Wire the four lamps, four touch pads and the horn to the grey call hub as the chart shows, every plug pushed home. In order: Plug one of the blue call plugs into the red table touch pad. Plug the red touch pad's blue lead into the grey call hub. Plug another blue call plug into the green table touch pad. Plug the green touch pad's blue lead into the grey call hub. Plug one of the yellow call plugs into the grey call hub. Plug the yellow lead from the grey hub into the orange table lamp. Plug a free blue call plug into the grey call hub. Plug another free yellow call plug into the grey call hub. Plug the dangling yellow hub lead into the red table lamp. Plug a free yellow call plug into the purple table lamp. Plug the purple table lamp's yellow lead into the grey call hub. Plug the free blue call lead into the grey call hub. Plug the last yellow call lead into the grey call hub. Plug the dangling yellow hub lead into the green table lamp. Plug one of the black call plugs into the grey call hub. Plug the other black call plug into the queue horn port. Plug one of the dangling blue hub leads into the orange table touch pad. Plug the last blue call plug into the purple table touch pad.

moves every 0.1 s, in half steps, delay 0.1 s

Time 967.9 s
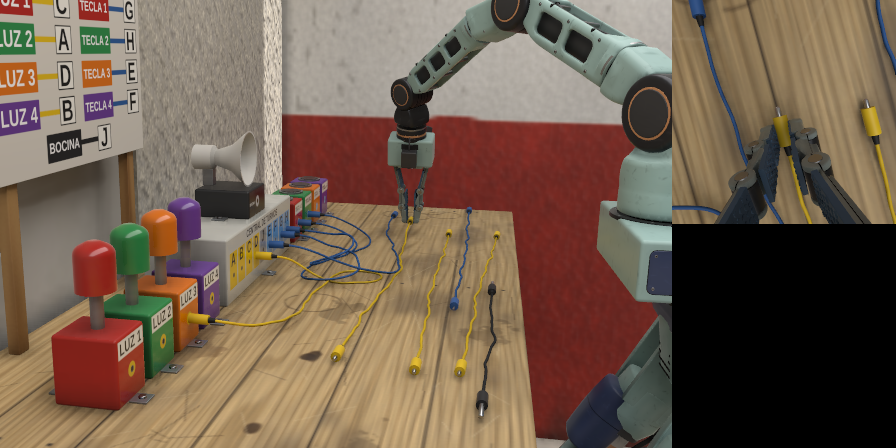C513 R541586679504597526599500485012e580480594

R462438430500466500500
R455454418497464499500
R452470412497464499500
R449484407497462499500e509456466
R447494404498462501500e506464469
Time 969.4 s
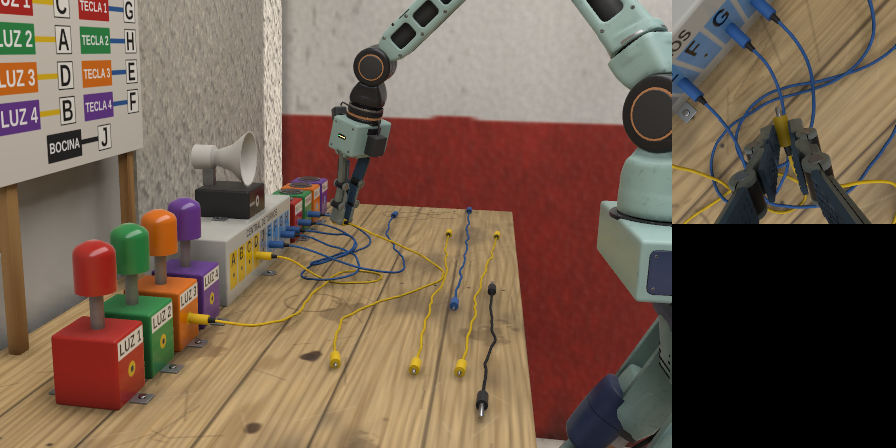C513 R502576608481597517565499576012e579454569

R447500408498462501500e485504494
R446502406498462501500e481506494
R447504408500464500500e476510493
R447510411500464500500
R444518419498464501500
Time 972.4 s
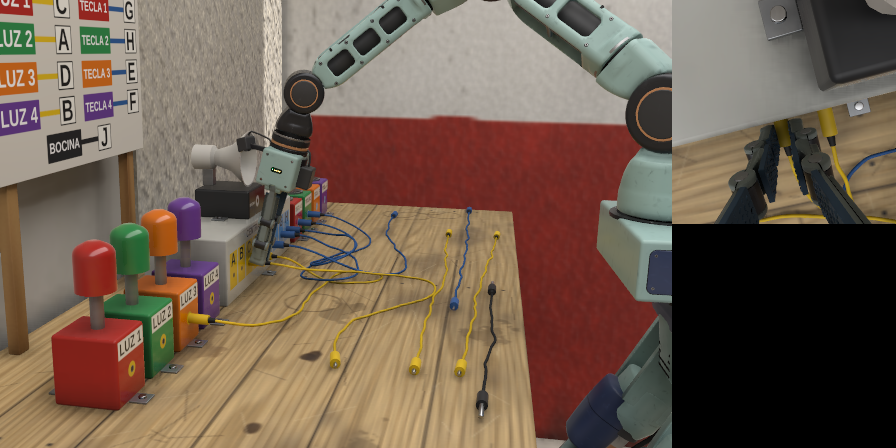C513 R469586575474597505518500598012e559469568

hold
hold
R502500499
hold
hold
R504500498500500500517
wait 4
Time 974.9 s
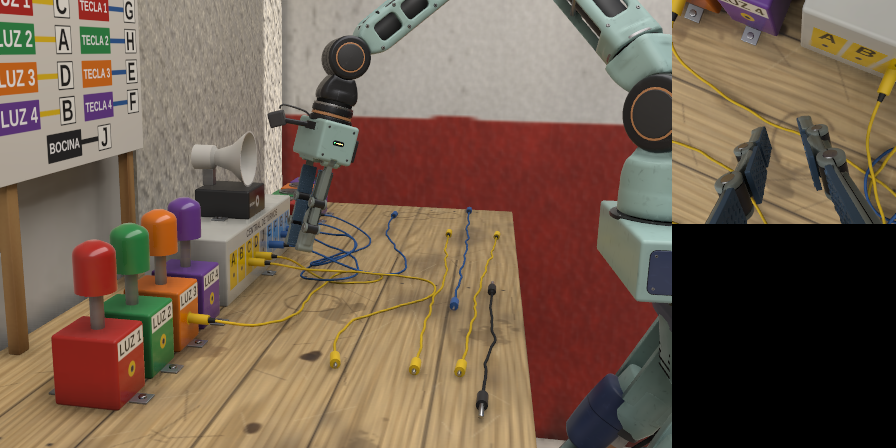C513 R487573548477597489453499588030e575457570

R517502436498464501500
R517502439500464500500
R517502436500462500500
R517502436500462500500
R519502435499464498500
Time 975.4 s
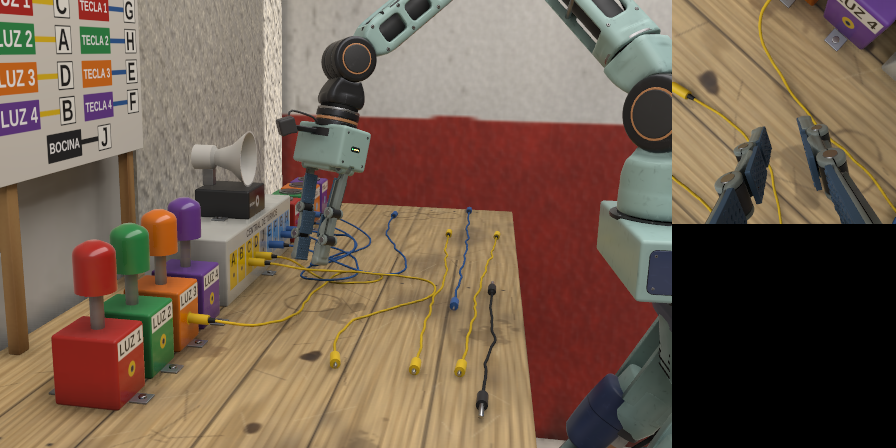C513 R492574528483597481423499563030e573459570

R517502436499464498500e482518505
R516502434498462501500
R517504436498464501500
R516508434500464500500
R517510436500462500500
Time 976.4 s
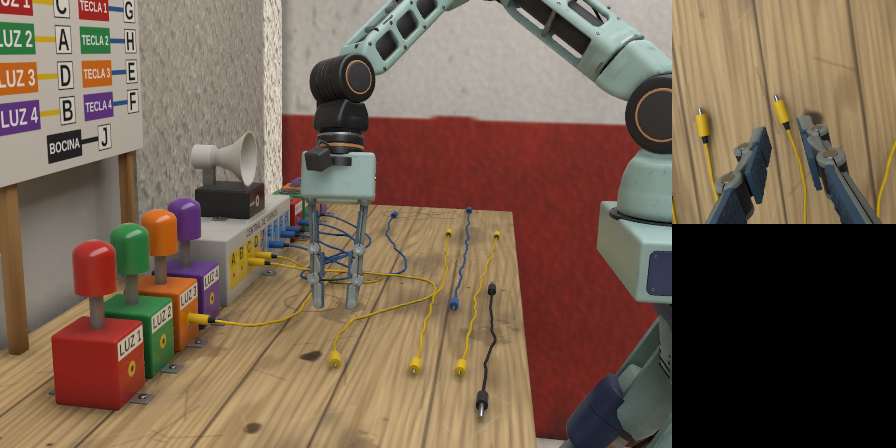C513 R501581496499597475400500505030e559468566

hold
R503502496500498500500
hold
hold
R496522497500498500500e487518505
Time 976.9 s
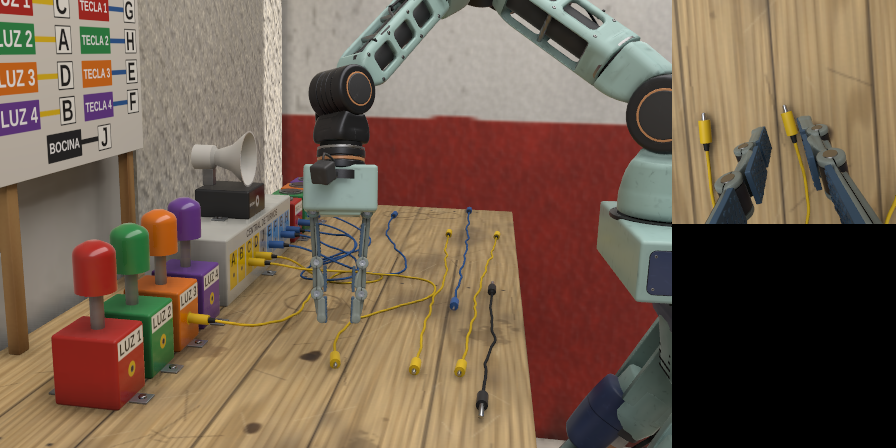C513 R502584494500597474400500501030e555471565

R494546497500496500500
R492554498500496500500
R496546497500496500500
R500534500
R500524500
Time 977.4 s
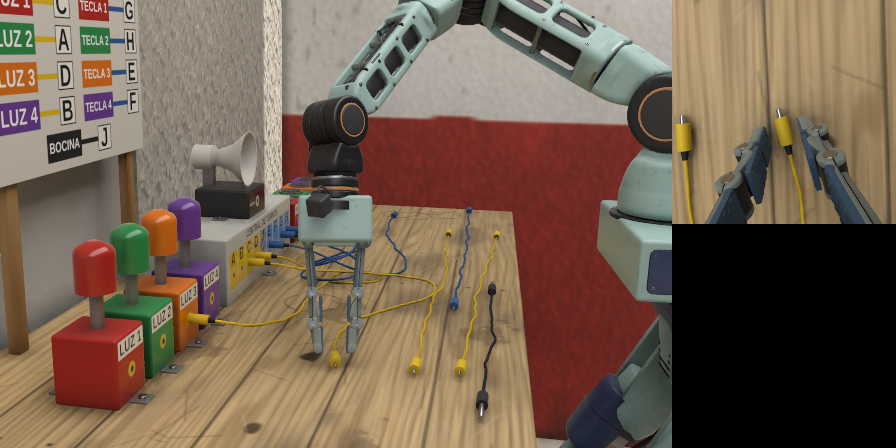C513 R500596493501597474400501497030e549479564

R500512500
hold
hold
R500500500500500500470
hold
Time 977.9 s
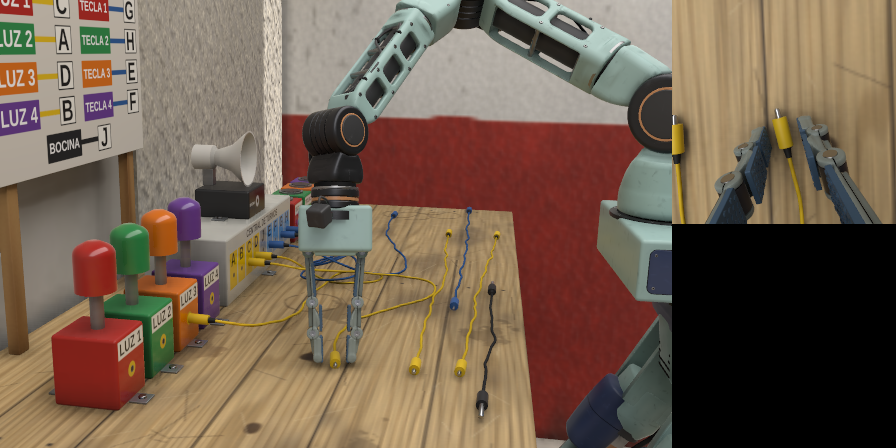C513 R500597493501597474400500497026e549479564

hold
hold
hold
hold
hold
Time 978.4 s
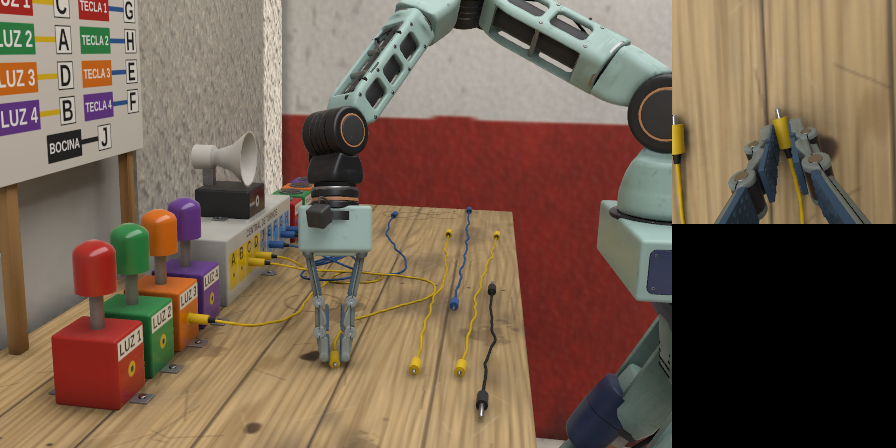C513 R500597493501597474400500497012e549479564

hold
hold
hold
R498498501
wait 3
R497480499500502500500
R494458497500508500500
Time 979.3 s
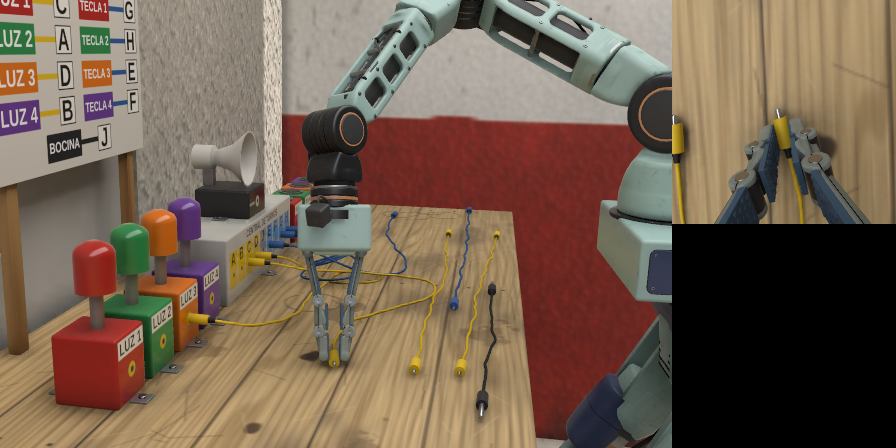C513 R500595493501597474400500498012e550478564

R491454491500520500500
R485462485500530500500
R481466483500536500500
R479466482500538500500
R479468482500536500500
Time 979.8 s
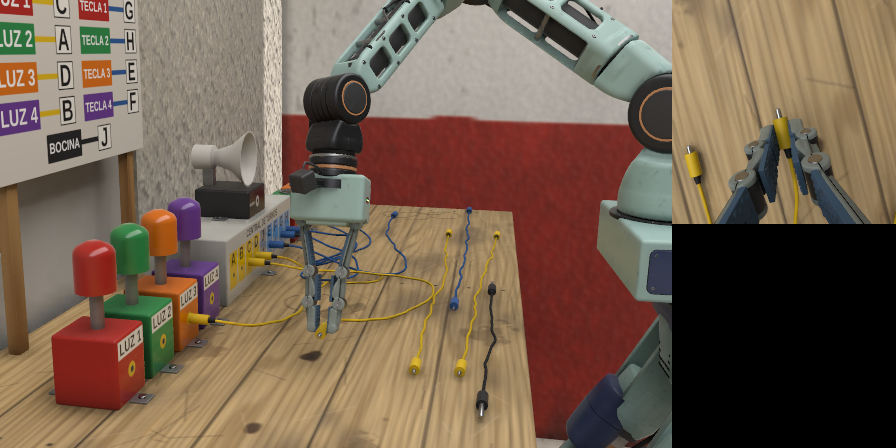C513 R496585490494597475402500522012e553470560

R478472480500536500500e505476468
R474474478500538500500
R470478475500538500500
R469484473500538500500
R469488473500538500500
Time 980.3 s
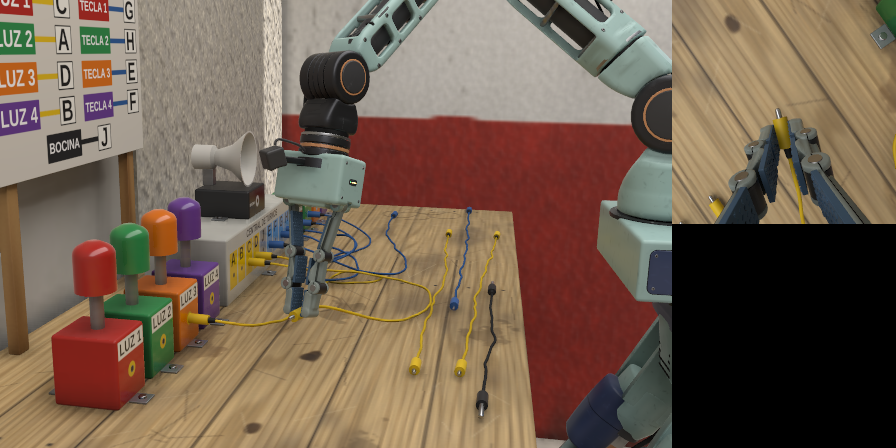C513 R488578483485597479418500557012e554462547

R467490473500538500500
R467494473500536500500
R466498471500538500500
R466500471501538502500
R466500471501538502500
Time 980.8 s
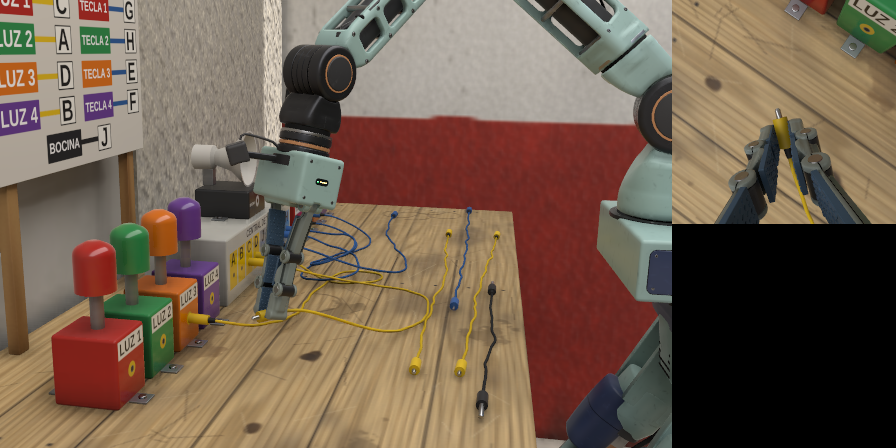C513 R480576477480597484440501580012e552461536

R467502473501538502500
R467504473500538500500e483516452
R466506471500538500500
R465506474500536500500
R465508474501536502500
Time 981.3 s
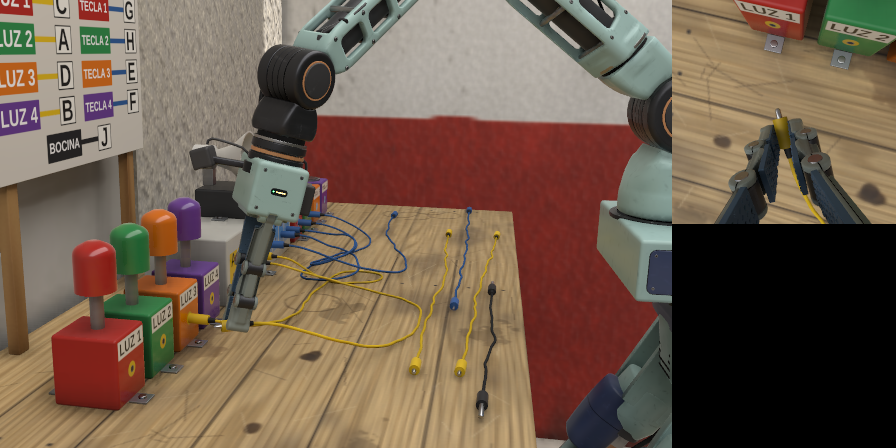C513 R470577468476597493475500597012e547466520

R465510474501538502500
R465512474500538500500
R464516476500538500500
R467524482501536502500
R469536490501528502500
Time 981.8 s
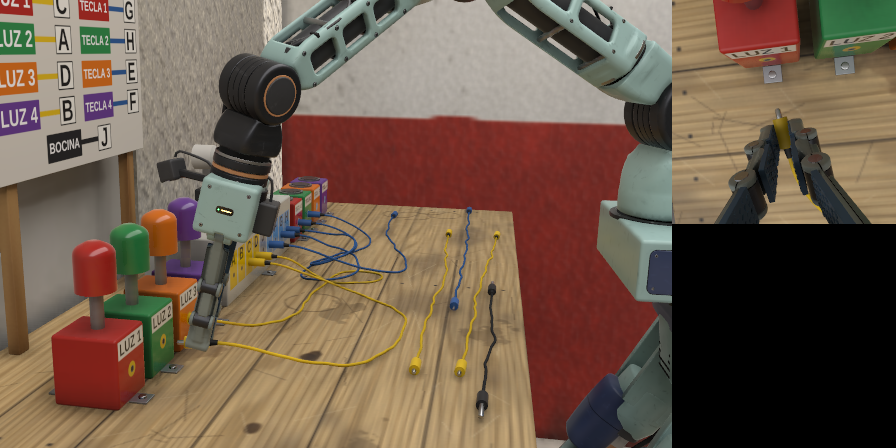C513 R461581462475597502507500600012e543473508

R471542497501516502500
R468534504500508500500
R469518506
R480506504
hold
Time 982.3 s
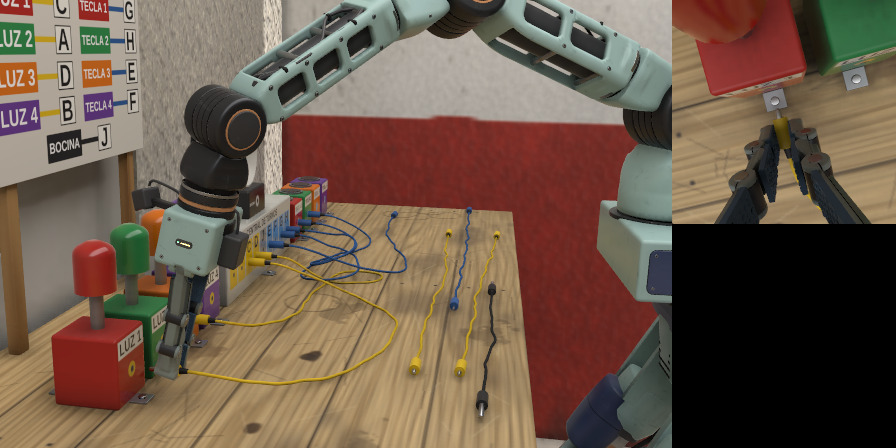C513 R453588462475597505518500598012e538485502

R500498500499500503500
R500498500
hold
hold
R496500497
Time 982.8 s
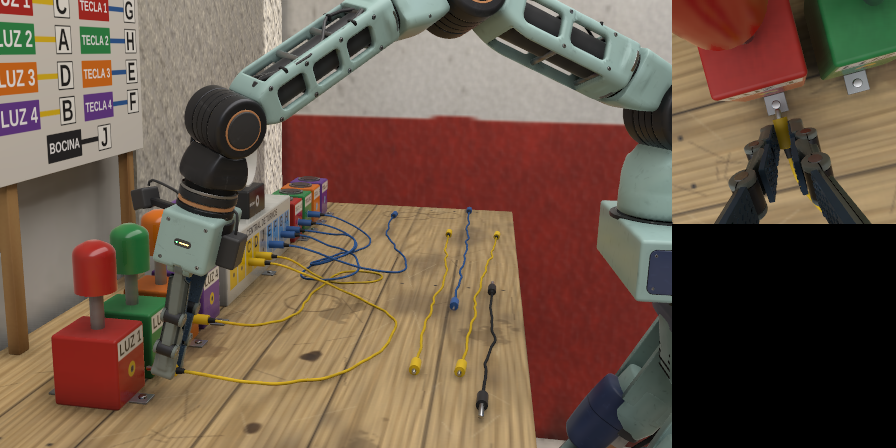C513 R453588462474597505518500598012e538485502

R492498493
R488500495
R484500500
R484500504
R484500504
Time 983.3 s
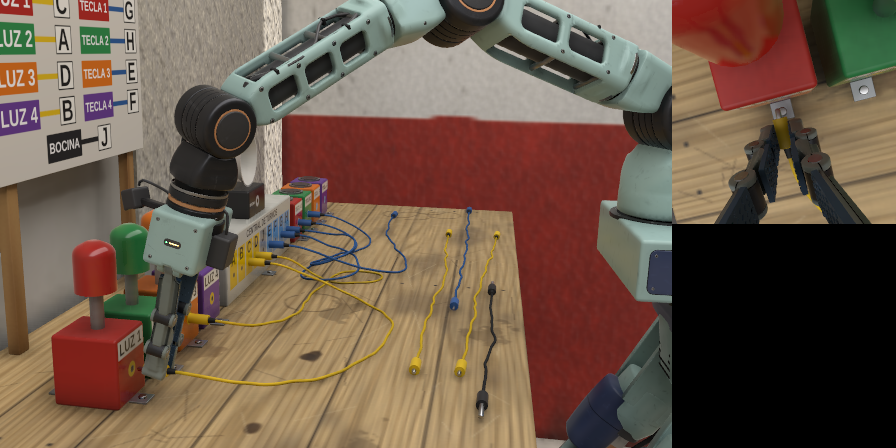C513 R450588461475597505518500598012e537488501

R483498502
R483498502
R479498503
R475498505
hold
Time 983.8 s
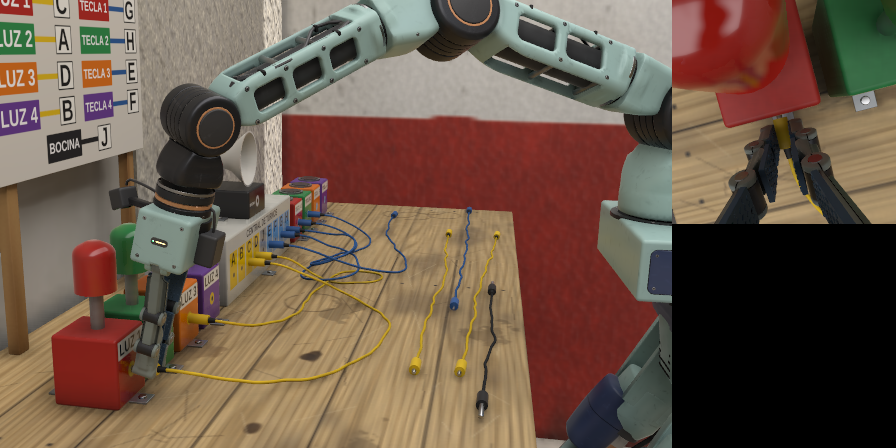C513 R447588462477597505518499598012e535493501

hold
R491498500
R500500500
R504500498
R504500498
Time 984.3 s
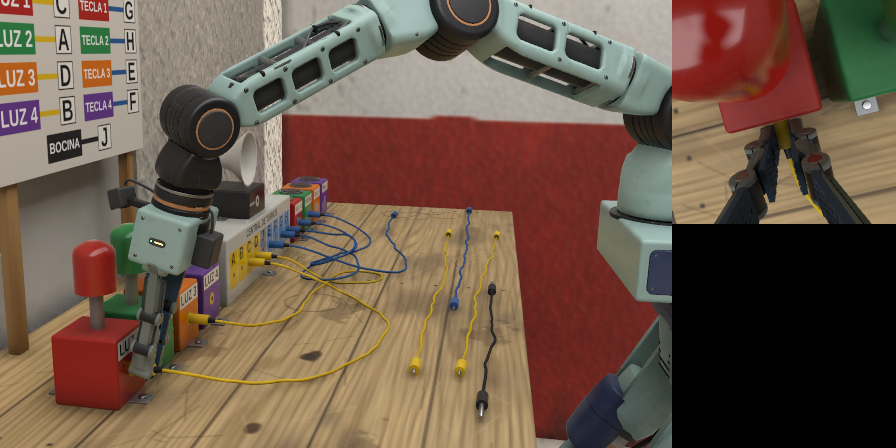C513 R447588462474596505518500598012e536491501

hold
hold
R504500498499500498517
hold
hold
hold
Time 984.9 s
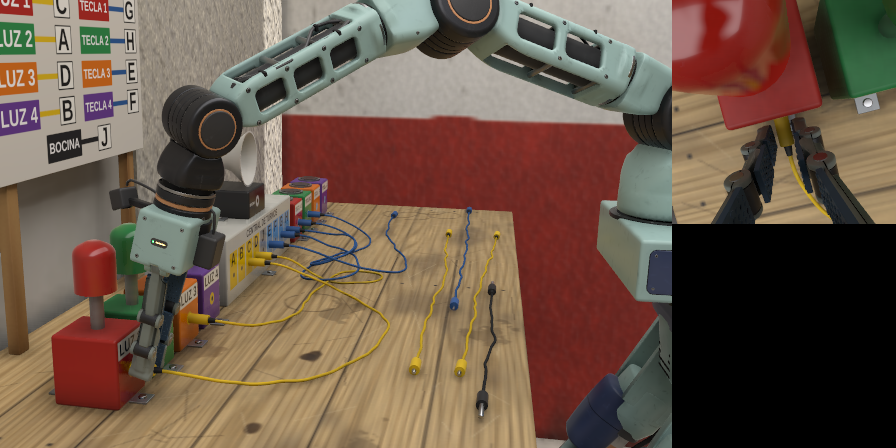C513 R447588462475597504518500598029e536491501

R501498502
hold
R506486499
R514462497e509472509
R525444495500492500500e517452518
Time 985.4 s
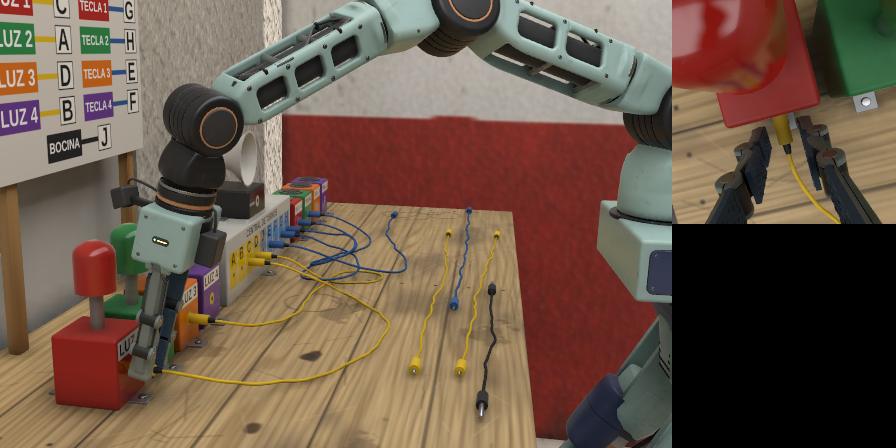C513 R448586462475597504518500598029e537488502

R538442495500478500500e523438526
R549452498500468500500e527432533
R557466505500464500500e530434543
R564478513500462500500e531438549
R565488519501462497500
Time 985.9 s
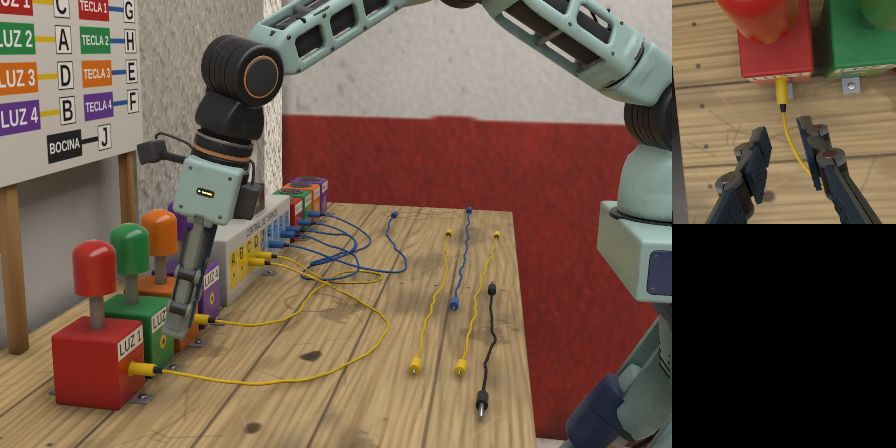C513 R460574462473596498494500600029e545470512

R565494524501462497500
R566498525499464498500
R565500526499464498500
R563502527499464498500
R563502527501464497500
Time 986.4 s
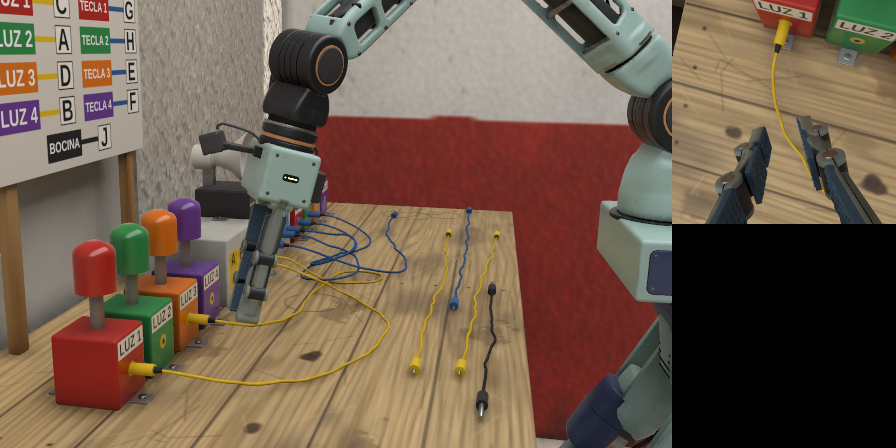C513 R478573468476596490460500592029e553458525

R563502527502464499500
R563504527500464500500
R563502527499464498500
R563502527499464498500
R563502527501462497500e521494555
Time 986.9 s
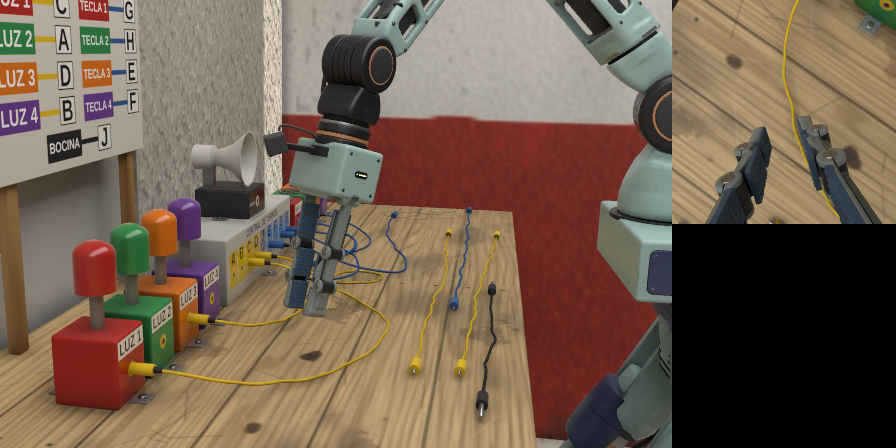C513 R493573475480596483434499575029e560453534

R563504527501462497500
R561506528499464498500
R563508527500464500500
R562510525500464500500
R559516525499464498500
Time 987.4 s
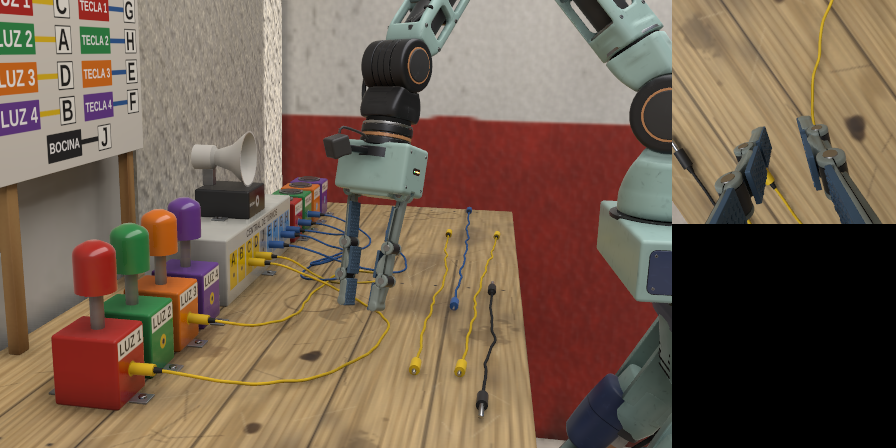C513 R512575483487597477411499546029e568451549

R556526524499464498500
R550532521502468499500
R544534517502476499500
R529526511499486498500
R513512507
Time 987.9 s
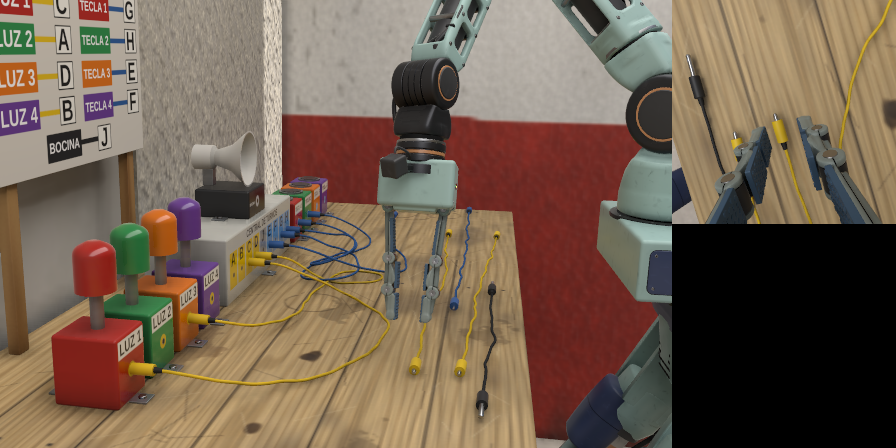C513 R525582488494597475402499521029e568453556

hold
hold
R501524497
R501548497
R501554497
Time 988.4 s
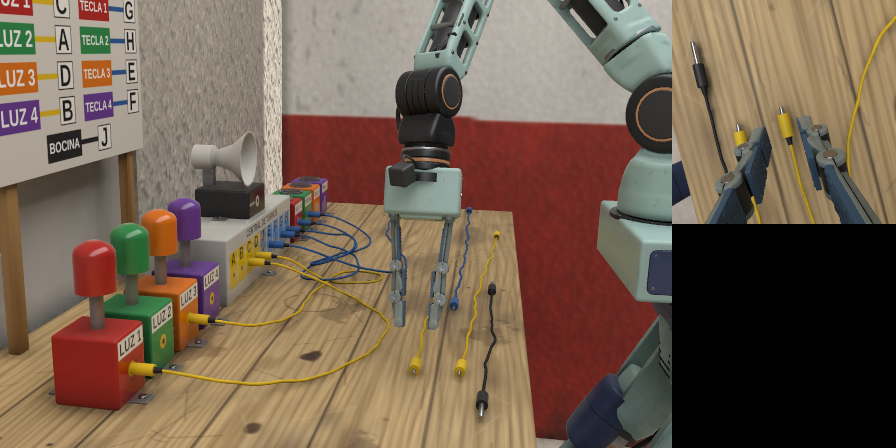C513 R527587489495597474402500518029e564456555

R499546498
R502536499e475514484
R500524500e485510490
Re492504493
R500502500
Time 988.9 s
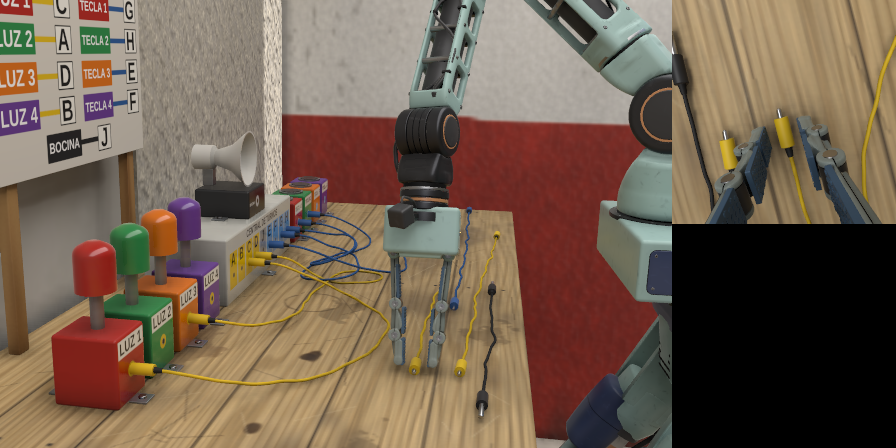C513 R527597489495597474402500518029e559460552

R500500500
hold
hold
R500500500500500500470
hold
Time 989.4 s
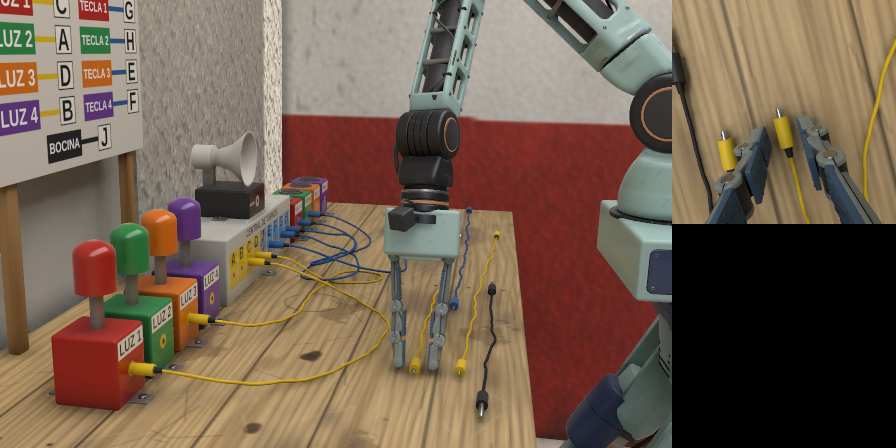C513 R527597489495597474402500518029e558460552

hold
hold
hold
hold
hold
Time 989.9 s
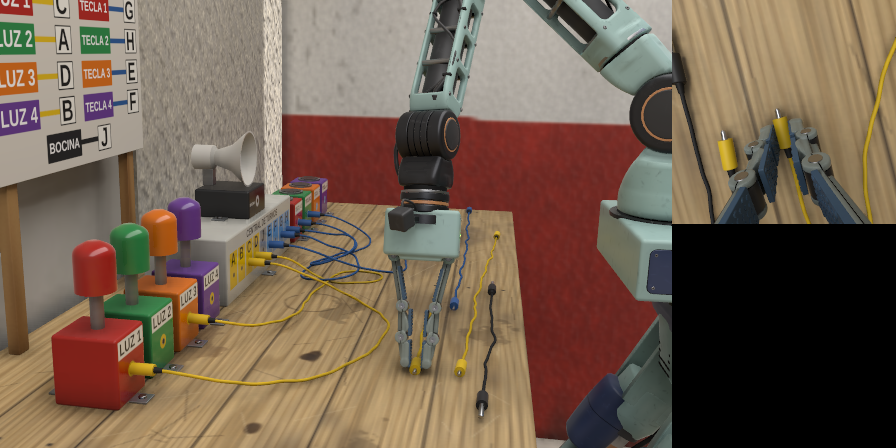C513 R527597489495597474402500518012e558460552

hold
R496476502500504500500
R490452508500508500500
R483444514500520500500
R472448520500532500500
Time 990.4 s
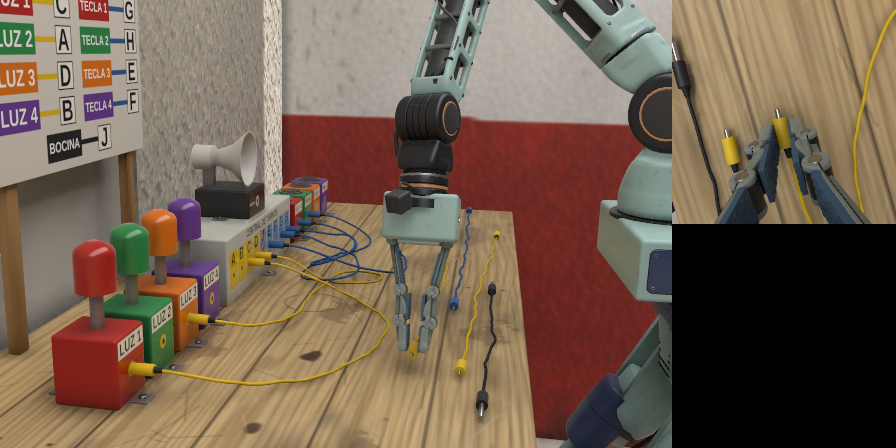C513 R525589490493597475403500526013e565455554

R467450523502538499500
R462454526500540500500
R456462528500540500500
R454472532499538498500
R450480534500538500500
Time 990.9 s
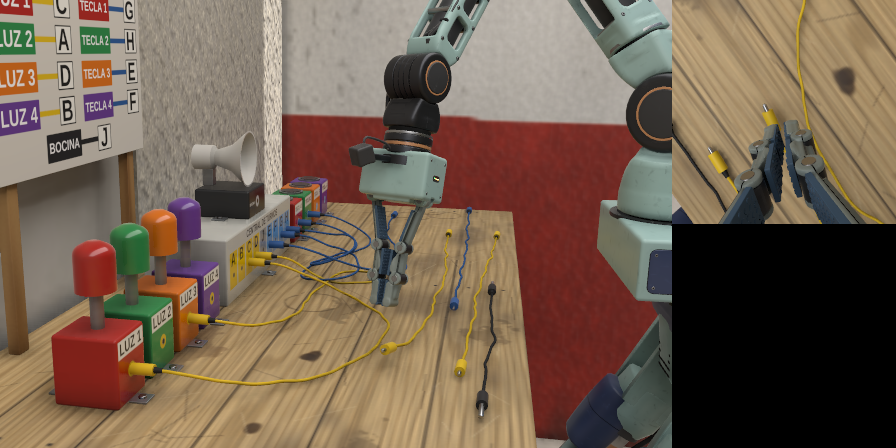C513 R514577498485597479419500559000e573448552

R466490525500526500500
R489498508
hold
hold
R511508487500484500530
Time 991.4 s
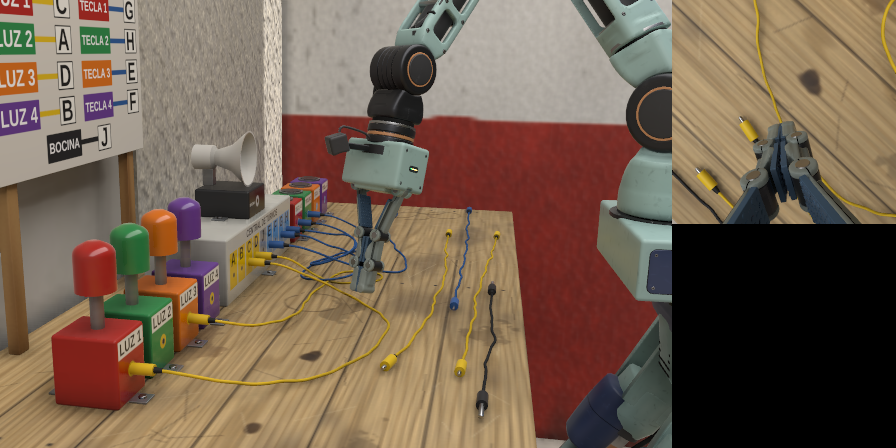C513 R510576501483597481426500568000e573448551

R523518476500470500500
R526522472500464500500
R527522469500464500500
R528522471500470500500
R526520472500480500500
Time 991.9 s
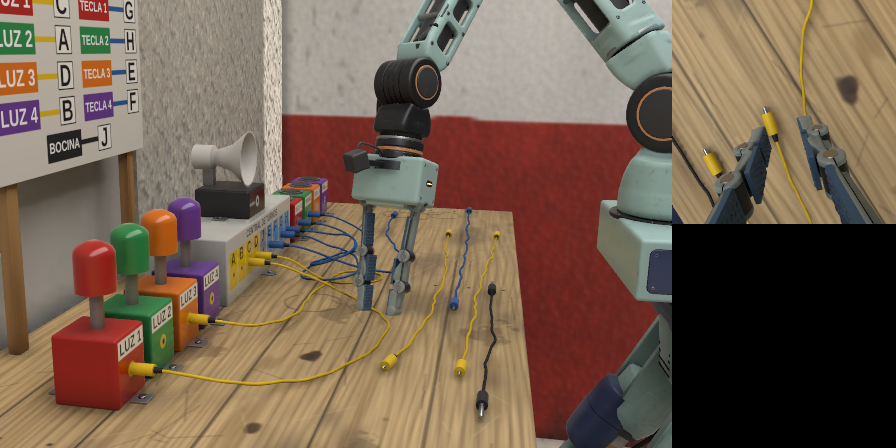C513 R516582494489597477410500543030e568452554

R517512481500490500500
hold
hold
hold
R500524500
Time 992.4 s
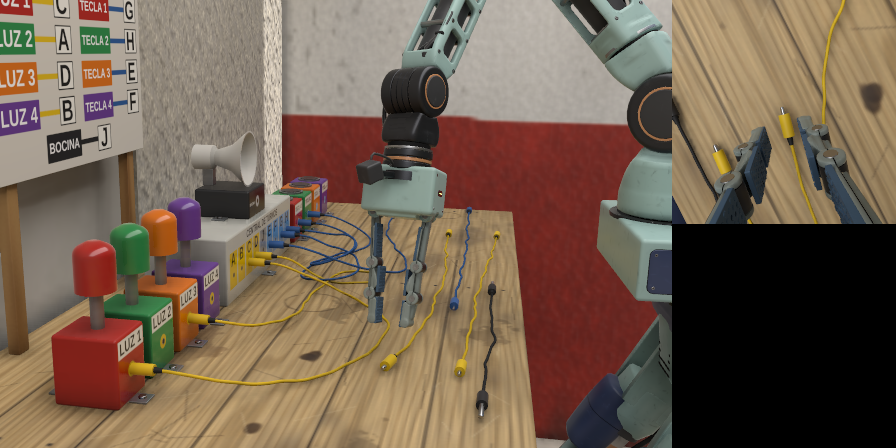C513 R518583491490597476408500539030e567453553

R500546500
R500554500
R500544500500502500500
R500534500
R500524500
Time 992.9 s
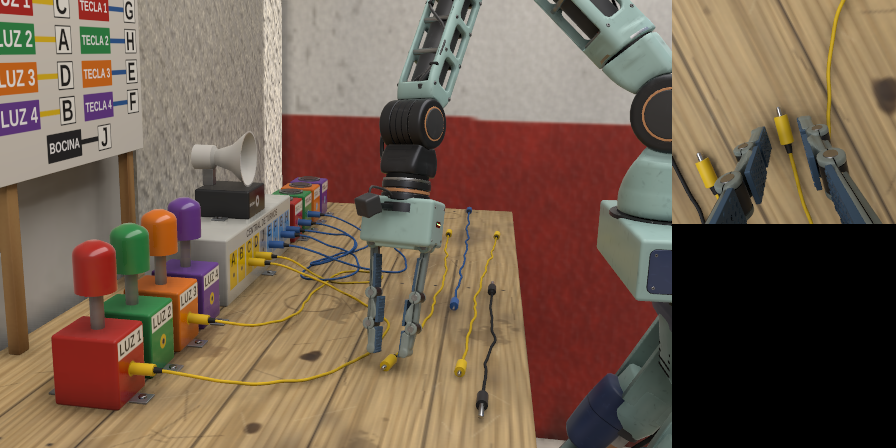C513 R518594491490597476408501540030e560457550

hold
R500502500
hold
hold
R500500500500500500470
hold
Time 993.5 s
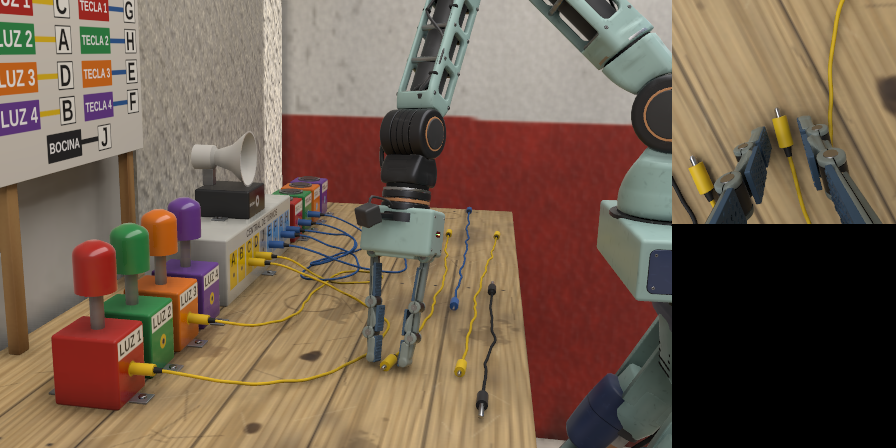C513 R518597491490597476408500540030e558458548

hold
hold
hold
hold
hold
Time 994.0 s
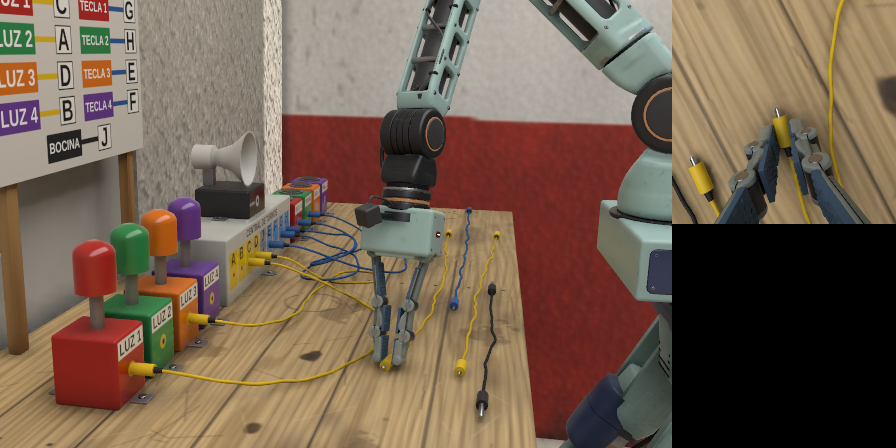C513 R518597491490597476408500540012e558458548

hold
R496478502500502500500
R492456507500506500500
R484446513500518500500
R474446519500530500500
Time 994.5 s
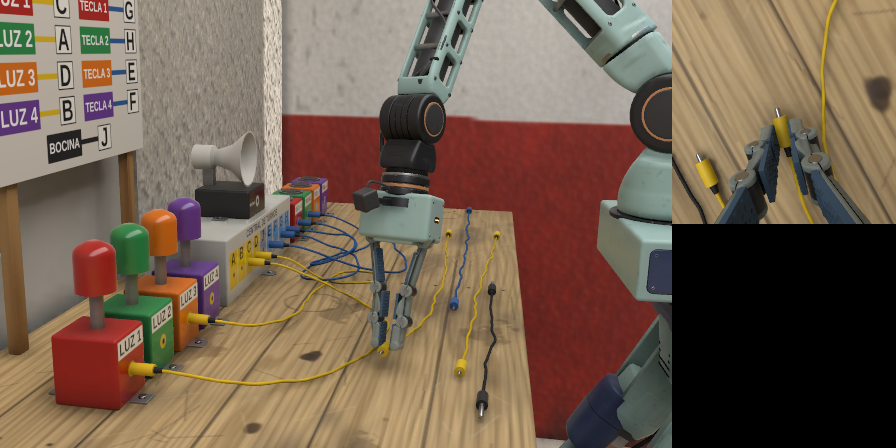C513 R516589493488597477411500546012e564454550

R468450524500536500500
R463456527500538500500
R458464532500538500500e521484497
R455472534500536500500
R451480536500536500500
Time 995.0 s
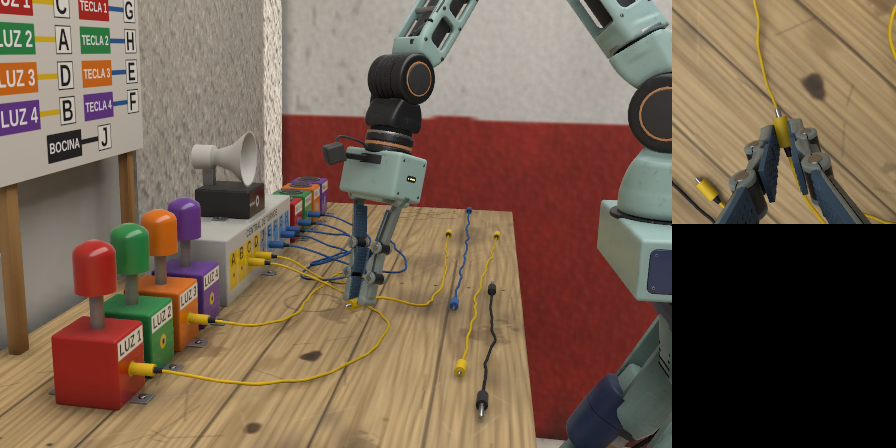C513 R506577501481597482432500573012e571448549

R449488537500538500500
R450494539500538500500
R449498539501536502500
R446502539503538501500
R448504538502538499500
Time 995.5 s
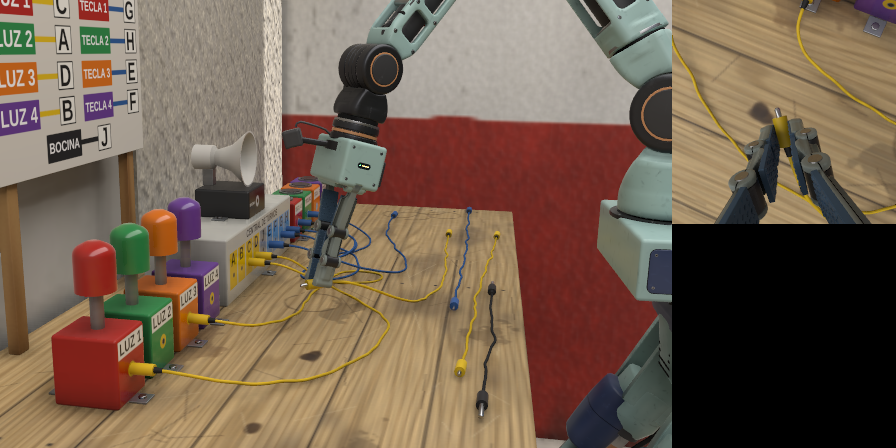C513 R494576510477597489458501591012e569449546

R448506538500538500500
R449506539501538502500
R448508538501536502500
R447510536501536502500
R447518536500538500500e464528488
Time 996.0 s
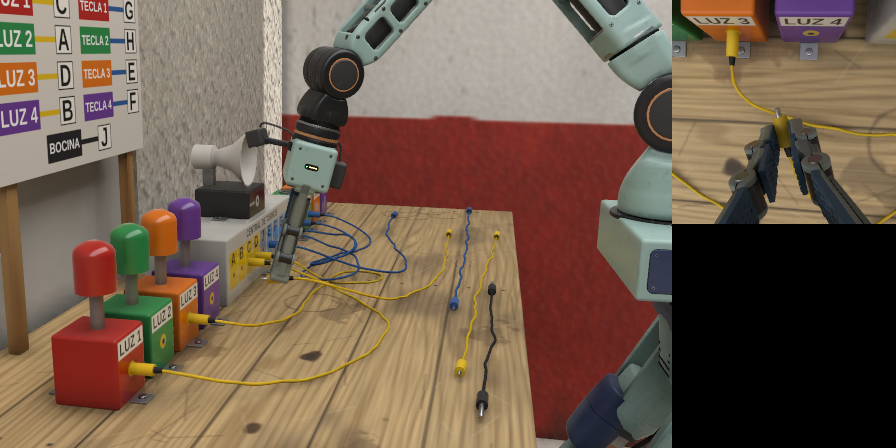C513 R480577520475597497492501600012e562453542

R449524532501536502500e461532487
R456538524503528501500
R464546513501518502500
R465536508501508502500
R468518508
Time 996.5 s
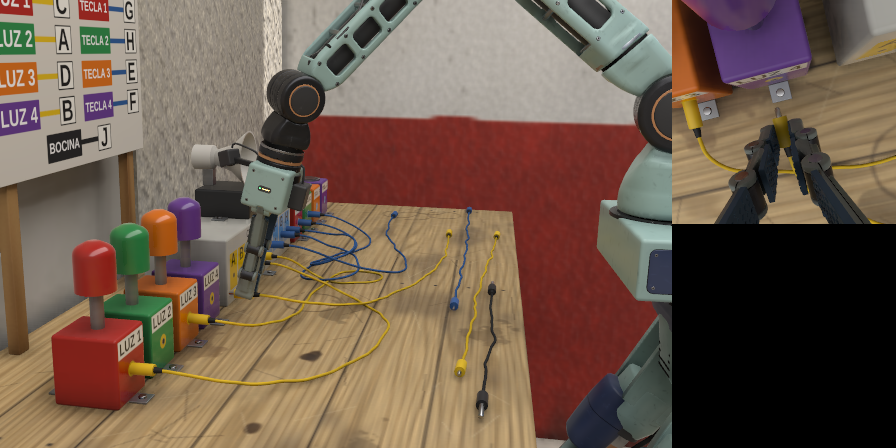C513 R467586527475597504518500598012e552462539

R481506503
R494502501
hold
hold
R496500502500502500500
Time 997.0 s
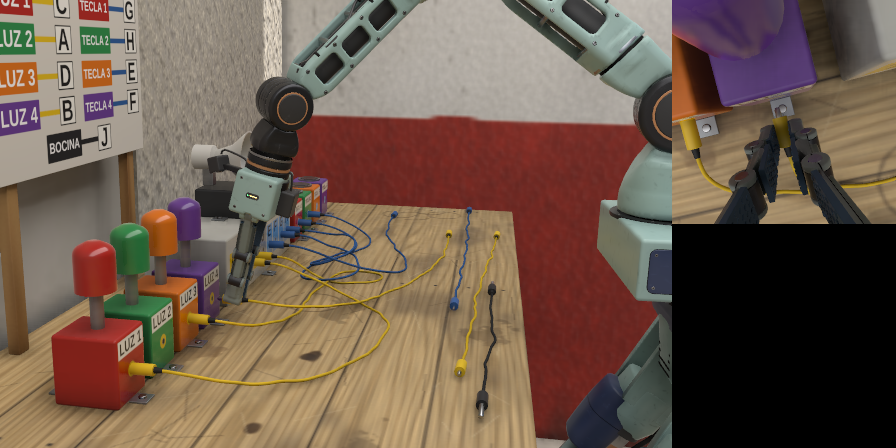C513 R464588528474597505518500598012e549465539

R490500503500504500500
R487500505
R484500504
R486500503
R483500502499500503500
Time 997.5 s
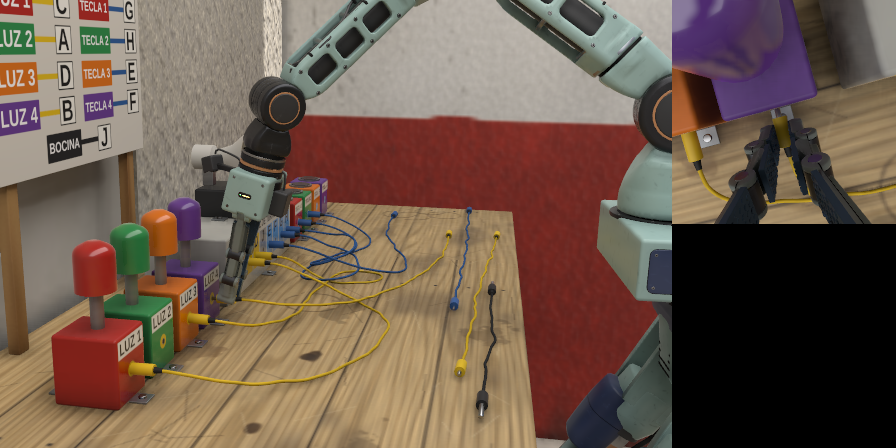C513 R461588529475597505519500598012e547467539

R477498504
R475498505
R475498505
R483498502
R491498500
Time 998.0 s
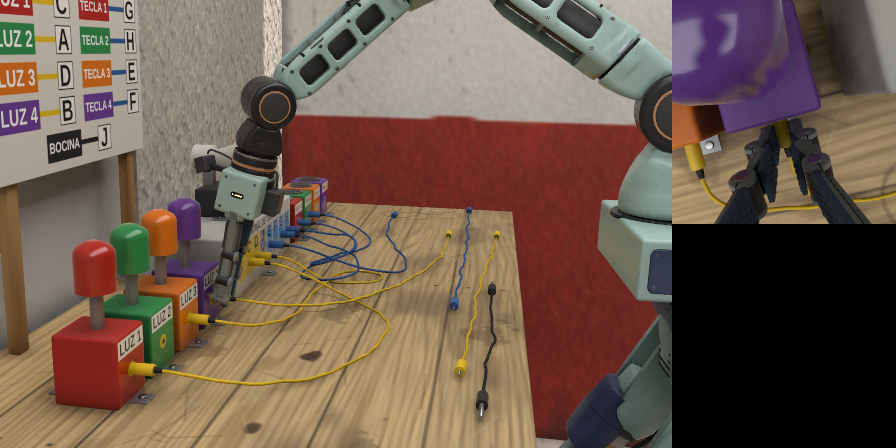C513 R459588529476597505519500598012e546469540

R497498499
R502498499
R504498498
hold
hold
